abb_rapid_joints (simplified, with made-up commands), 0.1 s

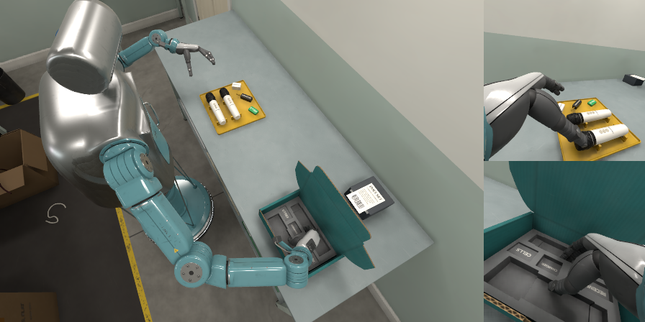R joints 19 56 3 64 93 -64 -28, 481 -522 29, 0 41 -91, 100 6 2, 51, tips 16 11 125, 21 76 126, 4 78 125. L joints -14 44 27 125 87 -53 20, 418 295 165, 16 -75 -64, -98 -7 -16, 96, tips 15 12 123, 21 -106 124, 4 -106 125. Torso joints 283. Base. Camera 244 -614 939, 16 44 -88, 91 -40 -3
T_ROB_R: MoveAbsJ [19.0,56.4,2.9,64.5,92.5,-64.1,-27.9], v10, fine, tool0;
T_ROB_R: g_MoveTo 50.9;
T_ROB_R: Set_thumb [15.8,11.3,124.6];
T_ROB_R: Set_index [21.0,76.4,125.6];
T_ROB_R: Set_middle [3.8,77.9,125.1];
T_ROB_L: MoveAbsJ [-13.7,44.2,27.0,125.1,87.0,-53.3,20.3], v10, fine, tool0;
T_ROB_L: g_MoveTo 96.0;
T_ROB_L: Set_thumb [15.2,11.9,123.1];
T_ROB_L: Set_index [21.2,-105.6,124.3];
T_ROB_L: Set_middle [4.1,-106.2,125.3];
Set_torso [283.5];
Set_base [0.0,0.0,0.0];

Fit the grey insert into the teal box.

T_ROB_R: MoveAbsJ [18.9,56.3,2.9,64.5,92.5,-64.1,-27.9], v20, fine, tool0;
T_ROB_R: g_MoveTo 45.6;
T_ROB_R: Set_thumb [15.8,13.4,124.4];
T_ROB_R: Set_index [21.2,74.5,125.6];
T_ROB_R: Set_middle [3.6,77.1,125.1];
T_ROB_L: MoveAbsJ [-13.7,44.2,27.0,125.1,87.0,-53.3,20.4], v10, fine, tool0;
